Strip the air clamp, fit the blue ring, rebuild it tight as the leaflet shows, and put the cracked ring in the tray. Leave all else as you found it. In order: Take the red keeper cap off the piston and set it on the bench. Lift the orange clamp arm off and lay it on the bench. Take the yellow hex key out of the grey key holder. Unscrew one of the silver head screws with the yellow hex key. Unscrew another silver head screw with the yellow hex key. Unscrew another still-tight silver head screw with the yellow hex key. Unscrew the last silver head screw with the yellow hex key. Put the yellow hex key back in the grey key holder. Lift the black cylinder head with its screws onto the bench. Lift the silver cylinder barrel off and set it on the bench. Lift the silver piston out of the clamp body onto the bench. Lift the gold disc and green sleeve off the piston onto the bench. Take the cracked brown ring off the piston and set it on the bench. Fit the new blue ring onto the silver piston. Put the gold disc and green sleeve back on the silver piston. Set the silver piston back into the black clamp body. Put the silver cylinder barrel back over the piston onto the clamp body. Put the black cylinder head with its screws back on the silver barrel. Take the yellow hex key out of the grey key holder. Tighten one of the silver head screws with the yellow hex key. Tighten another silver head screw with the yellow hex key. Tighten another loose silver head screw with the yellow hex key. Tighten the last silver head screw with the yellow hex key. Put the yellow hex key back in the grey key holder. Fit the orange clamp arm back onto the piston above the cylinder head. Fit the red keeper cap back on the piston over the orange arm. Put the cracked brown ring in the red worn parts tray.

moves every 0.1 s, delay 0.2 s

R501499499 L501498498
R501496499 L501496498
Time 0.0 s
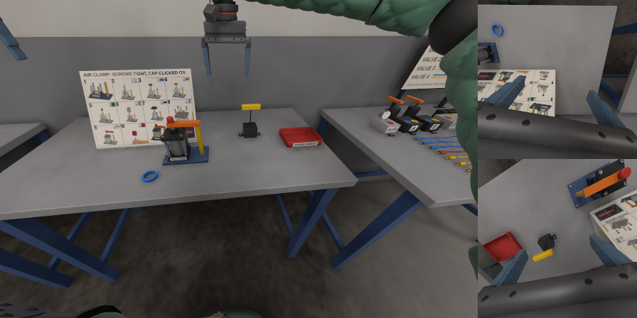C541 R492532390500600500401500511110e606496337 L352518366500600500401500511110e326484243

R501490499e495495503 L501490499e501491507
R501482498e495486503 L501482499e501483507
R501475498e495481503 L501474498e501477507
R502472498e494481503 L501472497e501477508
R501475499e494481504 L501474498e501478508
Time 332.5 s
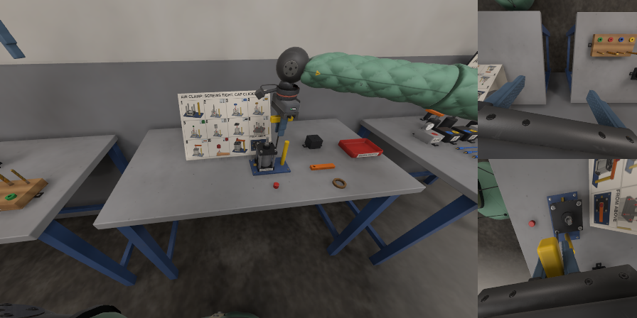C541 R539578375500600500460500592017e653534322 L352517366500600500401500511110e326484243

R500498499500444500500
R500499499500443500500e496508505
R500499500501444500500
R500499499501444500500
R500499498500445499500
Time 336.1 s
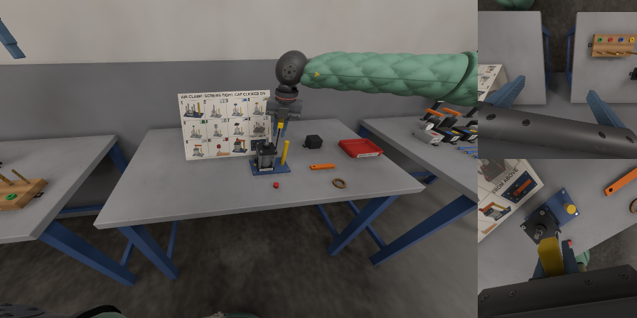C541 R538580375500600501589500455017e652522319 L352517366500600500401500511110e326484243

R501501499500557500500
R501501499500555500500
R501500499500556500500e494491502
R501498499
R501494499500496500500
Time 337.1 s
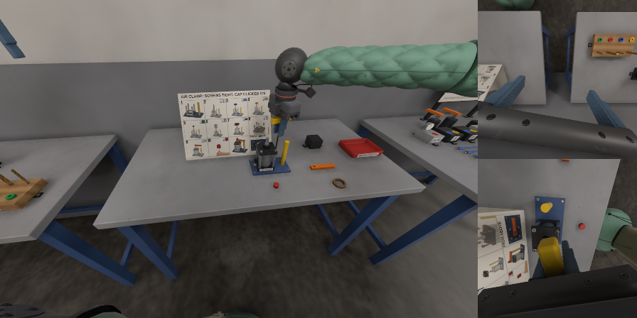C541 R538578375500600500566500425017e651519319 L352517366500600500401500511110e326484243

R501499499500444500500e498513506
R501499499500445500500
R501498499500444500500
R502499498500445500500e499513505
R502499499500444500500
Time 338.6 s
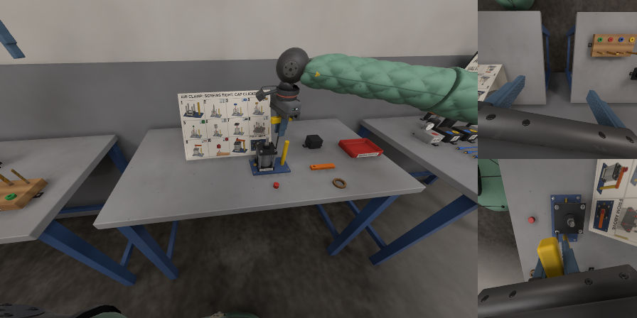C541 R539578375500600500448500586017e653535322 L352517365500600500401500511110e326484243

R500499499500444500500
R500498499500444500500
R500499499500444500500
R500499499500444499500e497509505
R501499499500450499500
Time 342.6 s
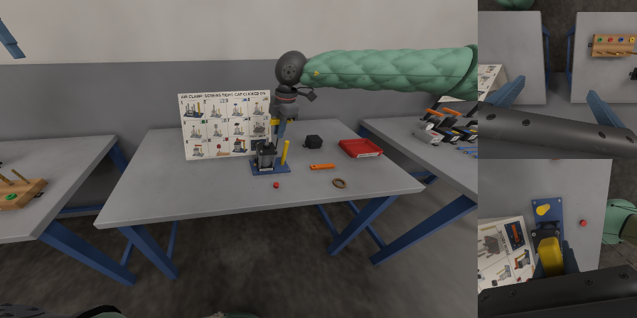C541 R538580375500600500507500400017e651518319 L352517366500600500401500511110e326484243

R501493498500466500500e498505504
R501495498500451500500e498508505
R501497498500445500500e500512505
R501498498500443500500
R501499498500444500500
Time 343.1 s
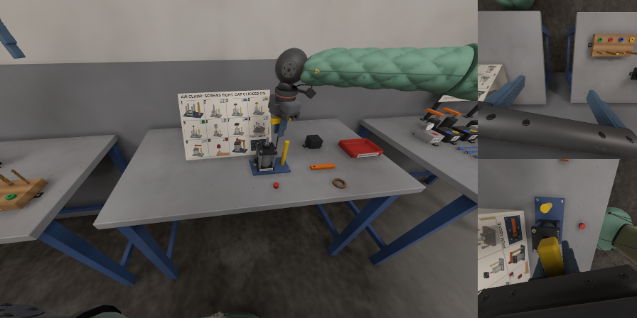C541 R538578375500600500558500418017e651521319 L352517365500600500401500511110e326484243

R501499499501444500500e499512505
R502499499501444500500
R502498498500444500500
R502499498500445500500e498512505
R502499499500444500500
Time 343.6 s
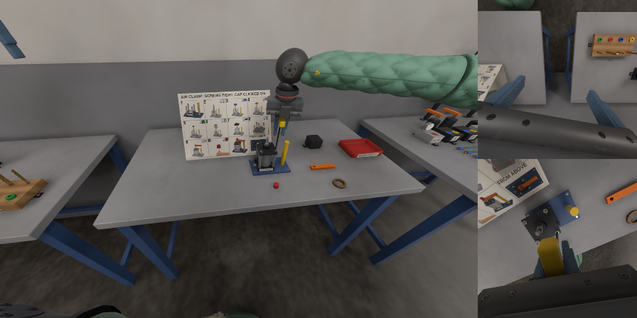C541 R538578375500600500598500518017e652527320 L352517365500600500401500511110e326484243

R502499499500445500500
R501498500500445500500e497510505
R501499500500445500500
R501498499500445500500
R501499499500445500500e497510505
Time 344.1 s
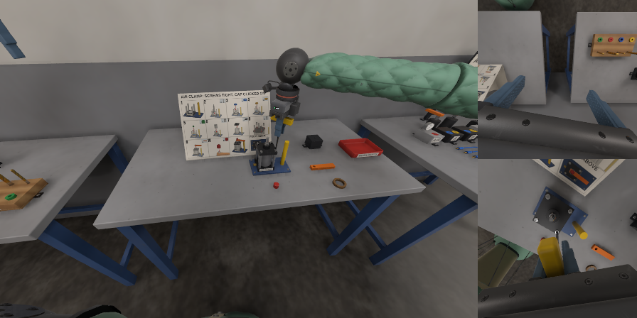C541 R539578375500600500545500589017e653532321 L351516366500600500401500511110e326484243

R501499499500445500500
R501498500500444500500
R501499500500445500500e496508505
R500499499500444500500
R500498499500444500500
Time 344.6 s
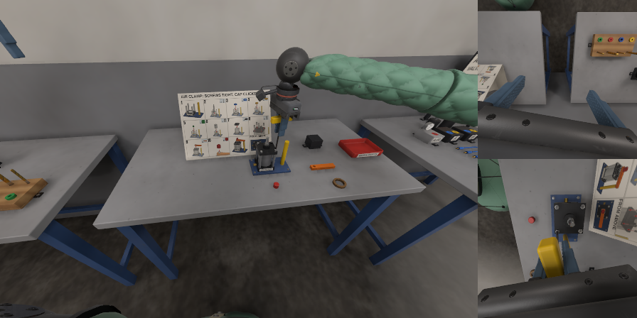C541 R539578376500600500448500586017e652536322 L352516365500600500401500511110e326484243

R500499499500445500500
R500499499500444500500e496508505
R500499499500445500500
R500498499500445500500
R500499499500450500500e497508504
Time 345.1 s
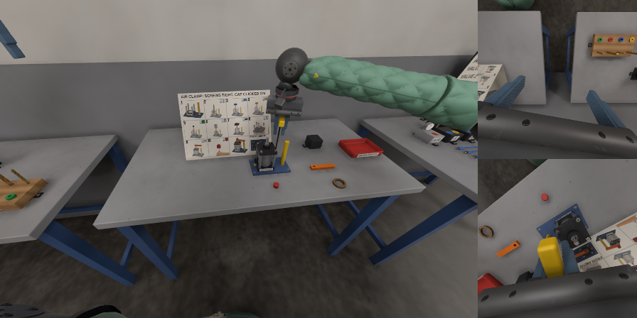C541 R538578376500600500400500500017e652541323 L352517365500600500401500511110e326484243

R501499499501462500500
R501501498501478500500
R501504498500490500500
R501505499
R501503499500499500500
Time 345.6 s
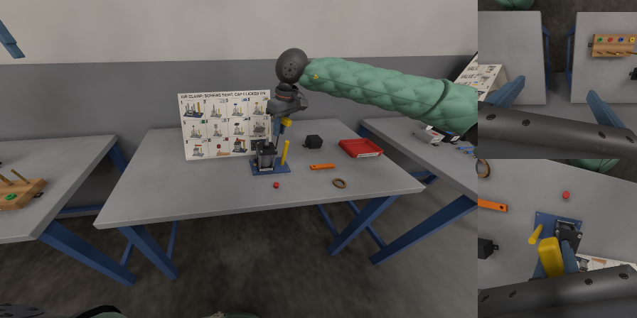C541 R538579375500600500416500445017e652543324 L352516365500600500401500511110e326484243

hold
hold
R501500499500523500500
R502500499500546500500e499497501
R502500499500557500500
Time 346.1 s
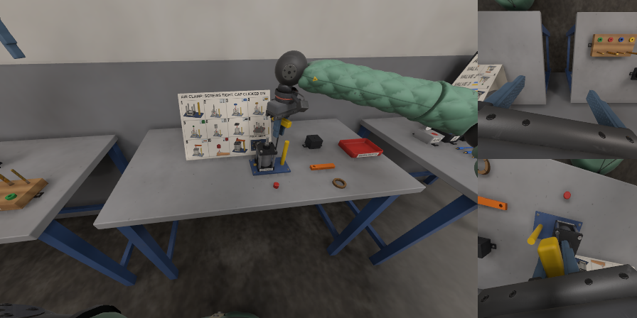C541 R538580376500600500411500454017e652544324 L352517366500600500401500511110e326484243

R502500499500557500500e498494501
R502500499500556500500
R502500499500555500500
R502500498500556500500e498495501
R501500498500557500500
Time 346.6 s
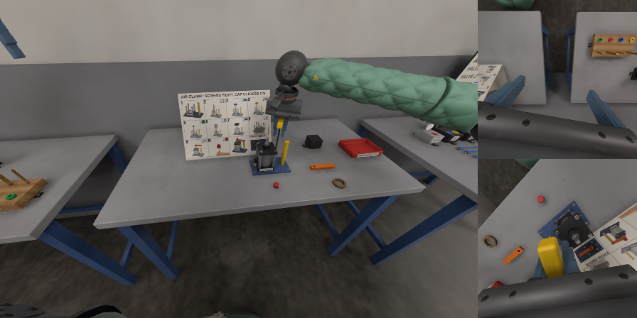C541 R538580376500600500414500551017e652540323 L352517366500600500401500511110e326484243

R501500498501557500500e499492500
R501500498500556500500
R501500498500557500500
R501500498500556500500e498494501
R501500498500555500500
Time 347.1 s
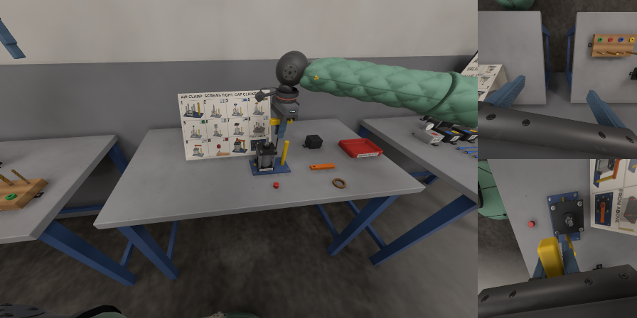C541 R539580375500600500510500599017e653536322 L352517366500600500401500511110e326484243

R501500498500556500500e497492501
R501500498500555500500
R501500498500556500500
R500500498500557500500e496492502
R500500499500555500500
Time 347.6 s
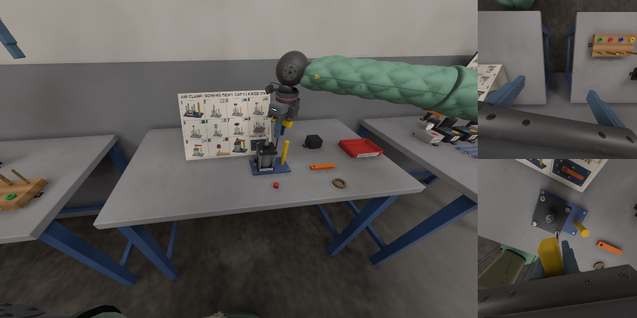C541 R538580375500600500586500551017e653532321 L352517366500600500401500511110e326484243

R500500499500556500500
R500500499500555500500e495491502
R500500499500556500500
R500501499500556500500
R501500499500555500500e494491502
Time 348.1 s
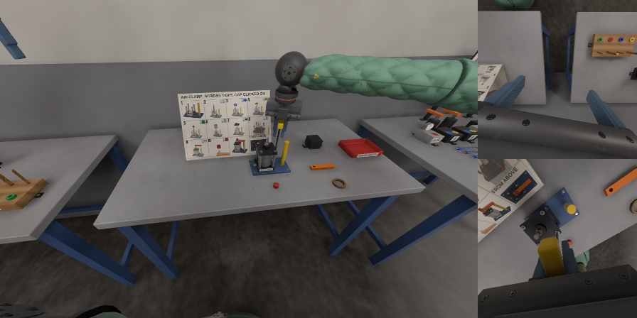C541 R538580375500600500589500454017e652526320 L352517366500600500401500511110e326484243

R501500499500555500500
R501500499500556500500
R501500499500555500500e496491501
R501498499
R501494499500494500500
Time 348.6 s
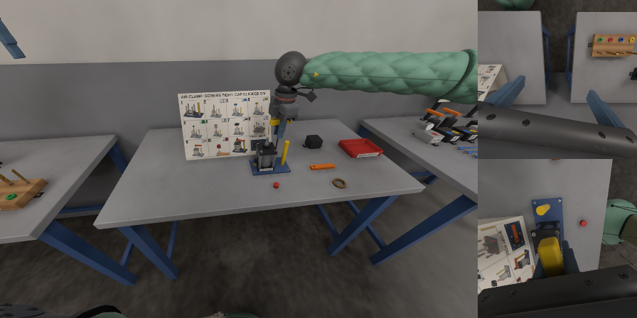C541 R538580375500600500507500400017e651521319 L352517366500600500401500511110e326484243

R501493498500465500500
R501495498500452500500e498509505
R501498498500446500500e498509505
R501498498500444500500
R501498498501444500500
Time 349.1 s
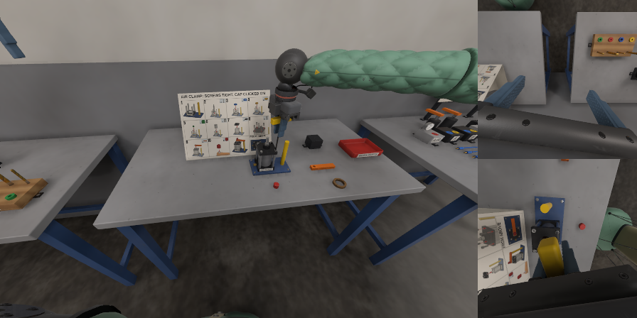C541 R538578375500600500558500418017e652523319 L352516366500600500401500511110e326484243

R502498499501444500500
R502499499500444500500e498512505
R502499499500445500500
R501499498500445500500
R501499499500444500500e498511505
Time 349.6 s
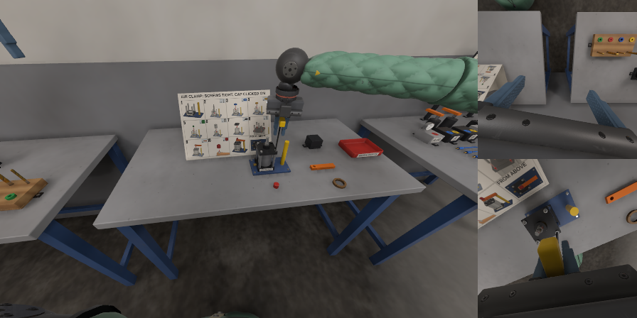C541 R538578375500600500600500507017e652528320 L352516366500600500401500511110e326484243

R501499499500445500500
R502499499500443500500
R502498499501444500500e498510504
R502498500501445500500
R501499500500444500500
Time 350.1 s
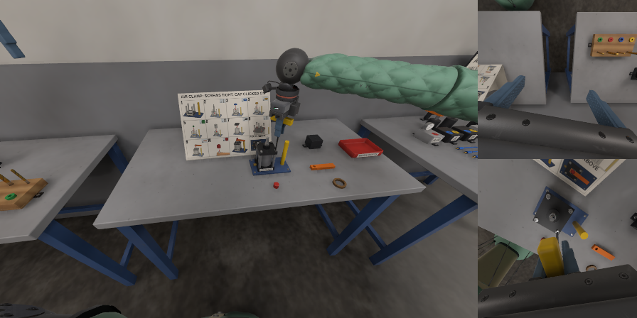C541 R539578375500600501536499593017e653534321 L352517365500600500401500511110e326484243

R501499499500445500500e496509505
R501499499500445500500
R500498499500445500500
R500499500500444499500
R500499500500445499500e496506505
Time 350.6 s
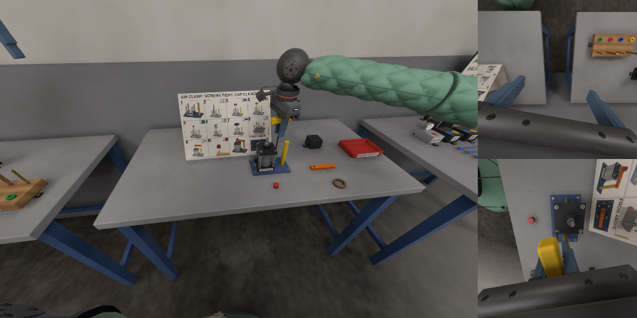C541 R539578375500600500447500585017e653538322 L352517365500600500401500511110e326484243

R500499499500444500500
R500498499500445500500
R501499499500445500500
R500499499500445500500e495507505
R500499499500451500500
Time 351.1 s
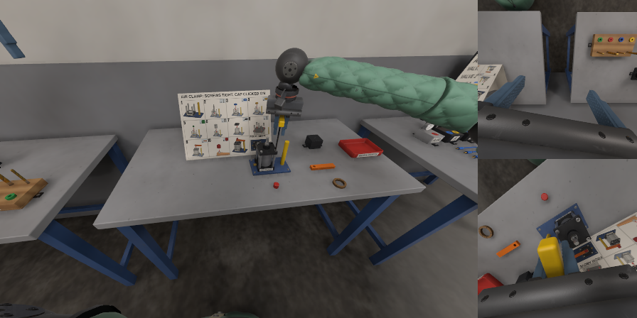C541 R538578376500600500400500500017e652542324 L352517365500600500401500511110e326484243

R500498498500462500500
R501500498500477500500
R501504499
R501505499501497500500
R501503499
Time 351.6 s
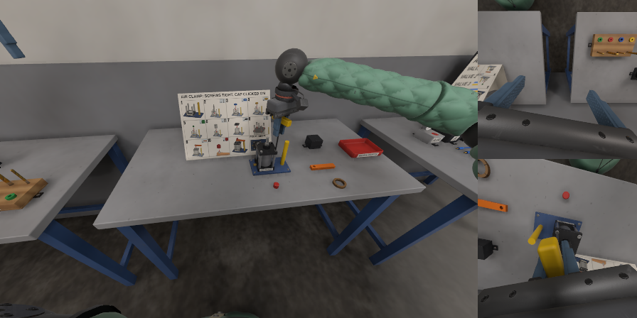C541 R538580376500600500417500445017e652545324 L352517365500600500401500511110e326484243

R501500499500500500500
hold
hold
R502500499500523500500
R502500499500546500500e498494501
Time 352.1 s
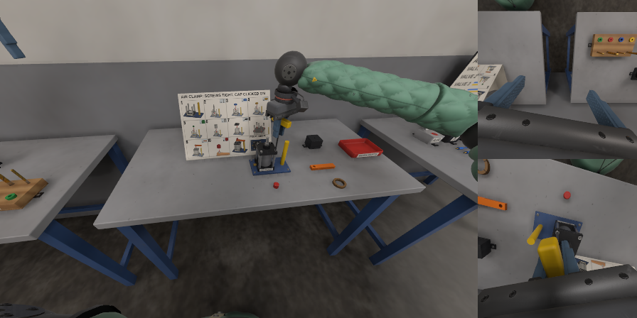C541 R538580376500600500417500444017e652545324 L352517366500600500401500511110e326484243

R502500499500557500500
R502500498501558500500
R502500498501556500500
R502501499500557500500e498494501
R502501499499557500500
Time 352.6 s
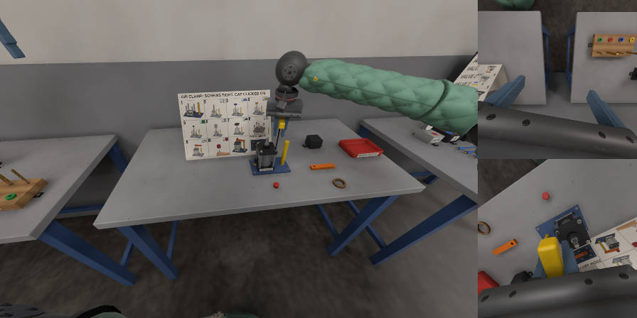C541 R538580376500600501410500544017e652542323 L352516366500600500401500511110e326484243

R502500498500557500500
R501500498500556500500e498494501
R501500498500556500500
R501501498500557500500
R501501498500557500500e498494501
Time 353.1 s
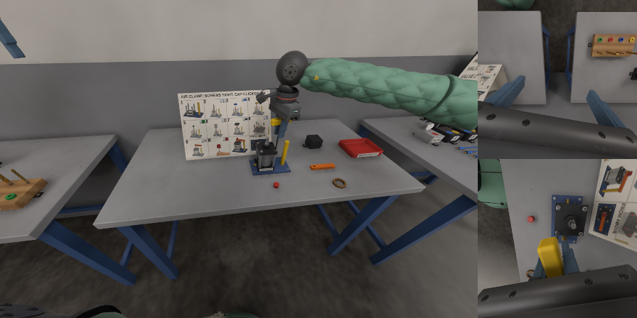C541 R539580375500600500481500598017e653538322 L352516366500600500401500511110e326484243

R501501498500557500500
R501501498500557500500
R501501498500555500500e497492501
R500501498500556500500
R500501498500556500500
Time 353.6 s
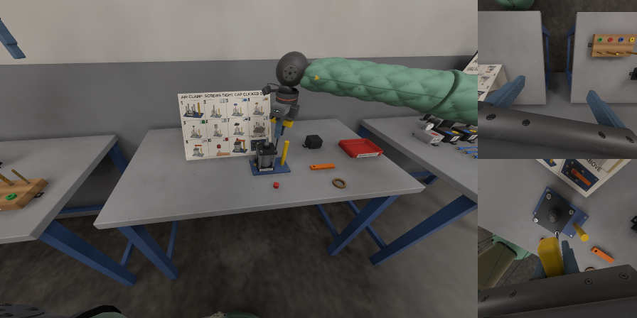C541 R538580375500600500582500558017e653534321 L352517366500600500401500511110e326484243

R500501499500556500500
R500501499500555500500e496492502
R500501499500557500500
R500501499500557500500
R501501499500556500500e496491501
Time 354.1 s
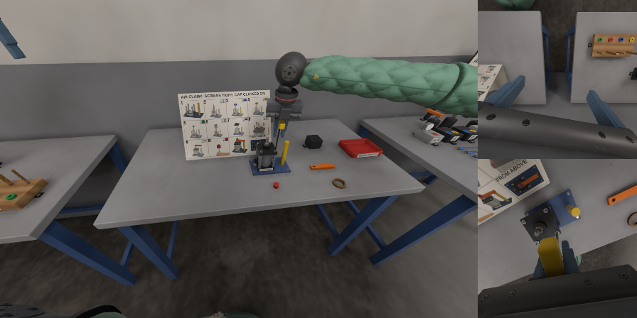C541 R538580375500600500595500469017e652529321 L352517366500600500401500511110e326484243

R501501499500555500500
R501501499500552500500
R501501499500547500500
R501501499500544500500
R501501499500542500500e495492502
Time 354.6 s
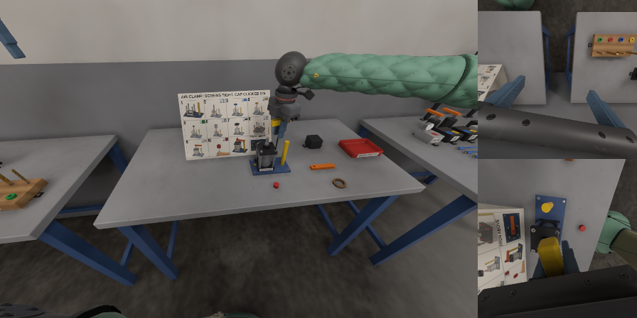C541 R538580375500600500530500405017e652524320 L352517366500600500401500511110e326484243

R501501499500529500500
R501501499500513500500
hold
hold
R501500499500493500500
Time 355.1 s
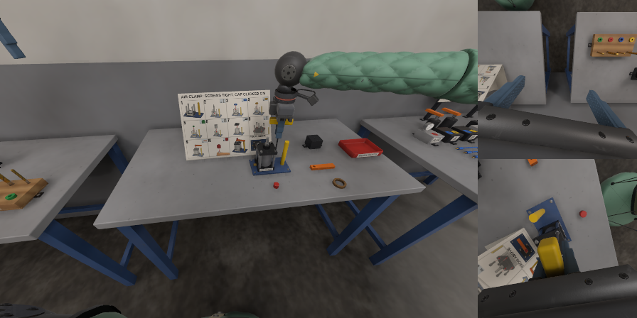C541 R538580376500600500492500400017e652522319 L352517366500600500401500511110e326484243

R501500498500486500500
R501496498501485500500
R501492498501489500500
R501488499
R502487500500496500500
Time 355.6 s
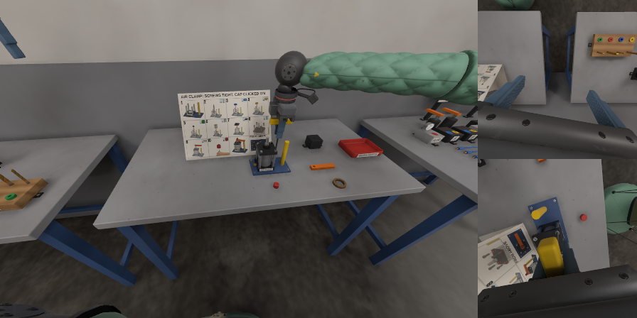C541 R538579375500600501509501400017e652522319 L352517366500600500401500511110e326484243

R508481505500488500500
R517477511500477500500
R526482518500465500500
R532493521500457499500e508511496
R535501524500453499500e509514496
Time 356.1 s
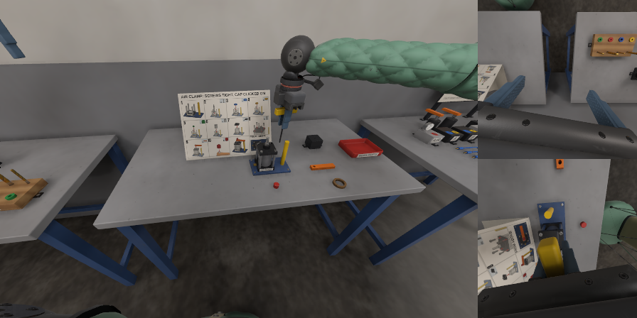C541 R544570380500600500540500408017e654522317 L352517366500600500401500511110e326484243

R533504524500454500500e507515498
R533507524500453500500e507517498
R533508524501452500500e506516498
R534508524501452500500
R534508523501454500500
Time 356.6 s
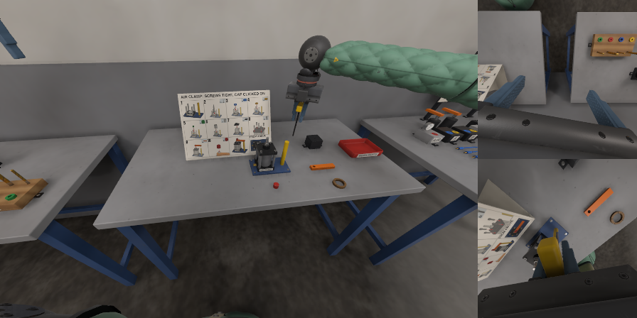C541 R563574394500600500598500480017e659529314 L351516365500600500401500511110e326484243

R534508524501452500500
R533508523501453499500
R534508524500453499500e500509502
R533509523500453500500e499509503
R533510524501452500500e499510503
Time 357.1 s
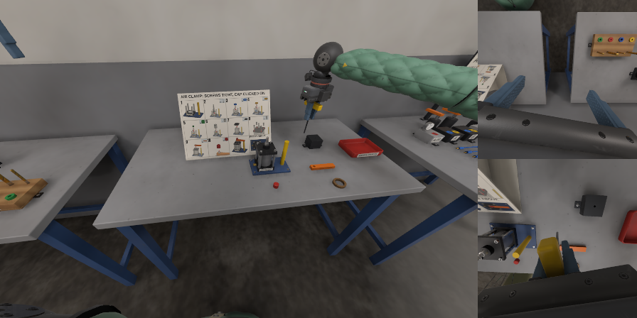C541 R579578406500600500584500554017e662536312 L351516365500600500401500511110e325484243

R534512524501453500500e499512503
R533515523500454500500e497511505
R532521522500455500500
R528524520501460500500
R518524513501474500500
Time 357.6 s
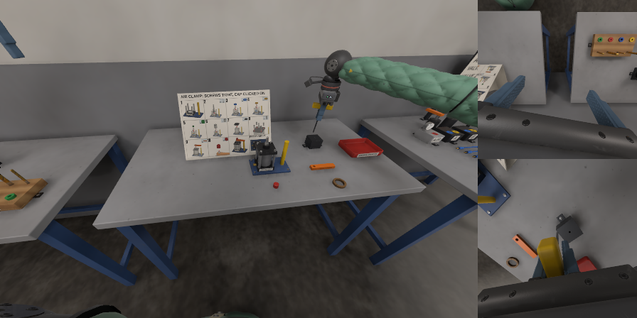C541 R596586419500600500514500599017e663541312 L351516365500600500401500511110e325484243

R509519506501487499500
R503509500500495499500
R501501498
hold
hold
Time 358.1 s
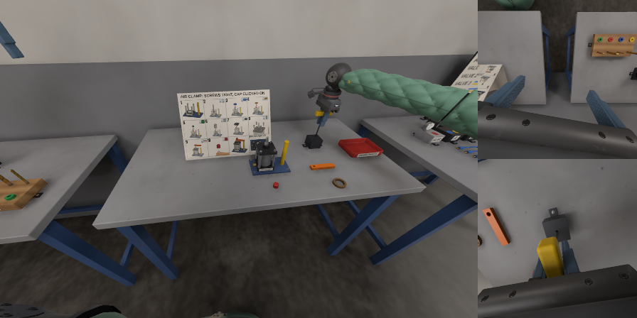C541 R601595423501600500489500599017e663545312 L351516365500600500401500511110e325484242

R501500499
R501501500500500501500
R501502499
R500501499
R500500499
R500502499
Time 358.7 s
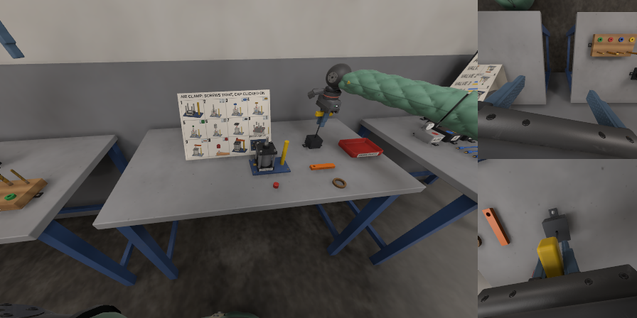C541 R601595423500600500489500599017e663546312 L351516365500600500401500511110e325484243

R501502499
R501502499
R501500499501500500500
hold
hold
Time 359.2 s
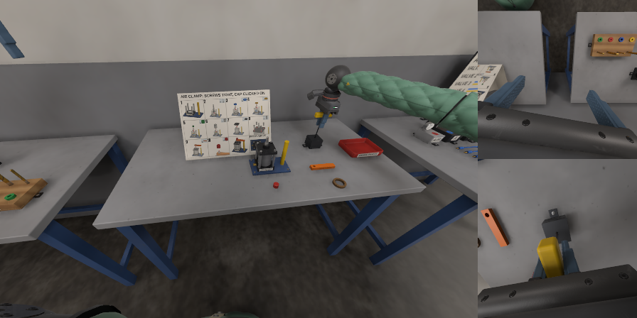C541 R601597423500600500489500599017e663547312 L351516365500600500401500511110e325484243

hold
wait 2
R501507499
R501516499
R501520499
R501518499
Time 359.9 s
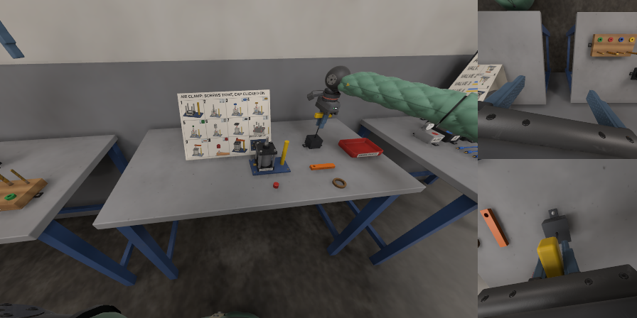C541 R601599423500600500489500599017e663548312 L351516365500600500401500511110e325484243

R501512499
R501506499
R501502499
hold
hold
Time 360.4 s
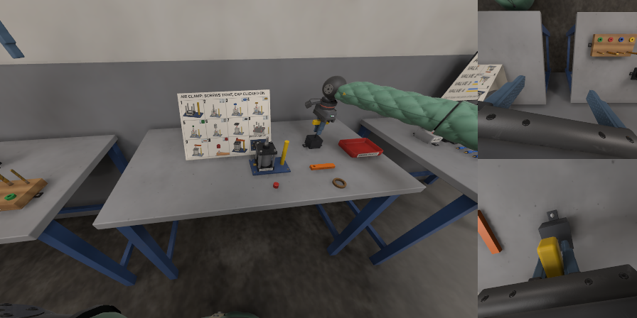C541 R601606423500600500489500599017e663551312 L351516365500600500401500511110e325484243

R501500499500500500528
hold
hold
hold
hold
hold
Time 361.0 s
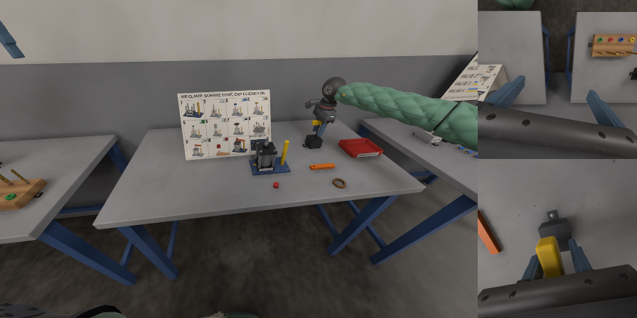C541 R601607423500600500489500599045e663551312 L351516365500600500401500511110e325484243

R501491498
R501481498
R501470499
R500464499e494485506
R500460499e494483505
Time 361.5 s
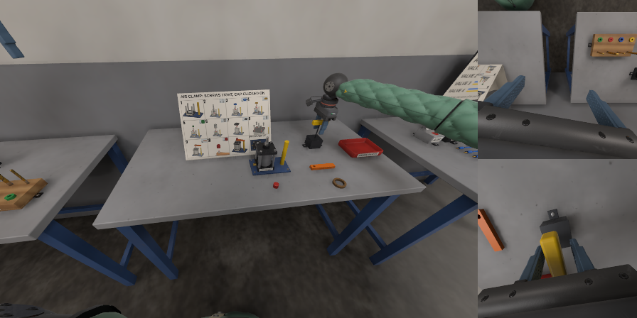C541 R601598423500600500489500599045e663549312 L351516365500600500401500511110e325484243

R501460499e493484506
R499469489
R494482472
R490498457
R488511451
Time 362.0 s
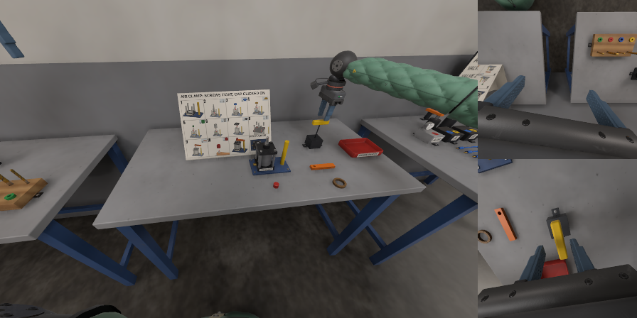C541 R600584418500600500489500599045e665541309 L351516365500600500401500511110e326484242

R487520449500499500500
R487524449e516509479
R488527453
R488531455
R490537461
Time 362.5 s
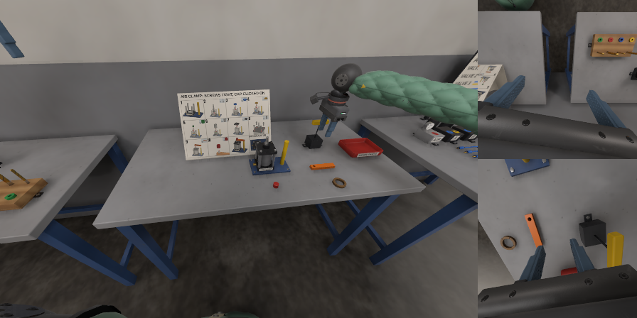C541 R592593393501600501488499599045e675545297 L351516366500600500401500511110e325484243

R492543468
R495541479
R498534488e500513501
R499522495e499507503
R500508498
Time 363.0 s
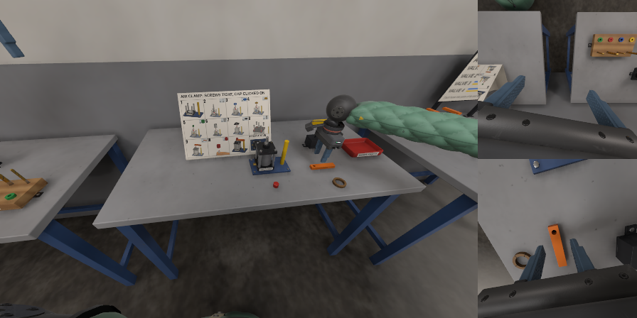C541 R588616379500600500488500599045e679554291 L351517366500600500401500511110e325485243

hold
R501498499
hold
R501504499
R500512499
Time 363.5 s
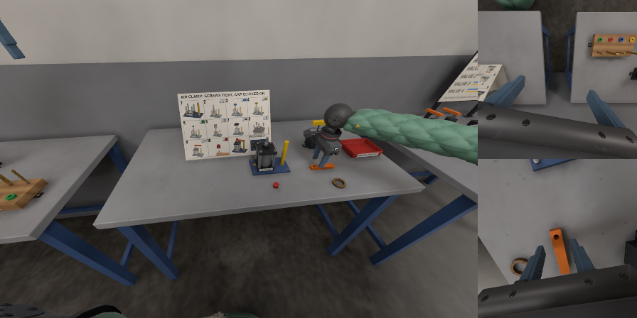C541 R588617379500600500488500599045e679554291 L351517366500600500401500511110e325484243

R500517499499500500500
R501514499
R501510500
R501506499
R500503499
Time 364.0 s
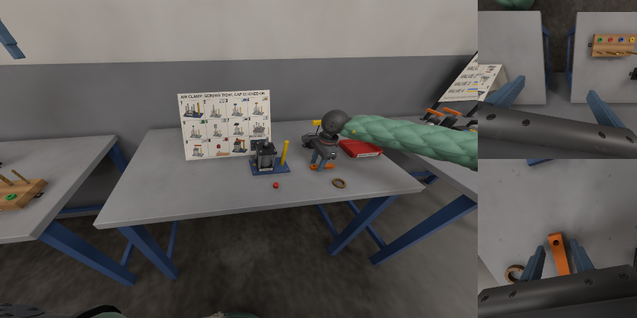C541 R588624379500600499488501599045e679557291 L351517366500600500401500511110e325484243

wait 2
R501499499
hold
R501499499500500500460
R501499499500500500460
R501499499500500501460
